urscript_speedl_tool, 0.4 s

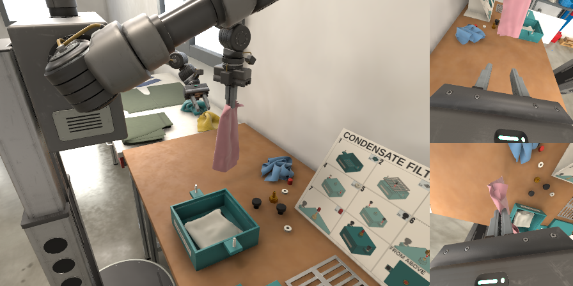R 50 323 846, -3 100 -1, 83 2 -55, 3. L -54 446 1131, 34 50 -80, -92 0 -40, 40. Base. Camera 1454, 0 48 88, 100 0 0

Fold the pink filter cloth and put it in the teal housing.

speedl(in_tool([-0.074, 0.060, -0.025, 0.03, -0.03, -0.48]), a=5) # right
rq_move(248) # right
speedl(in_tool([0.000, 0.000, 0.000, 0.00, 0.00, 0.00]), a=5) # left
rq_move(163) # left
set_base([0.000, 0.000, 0.000])
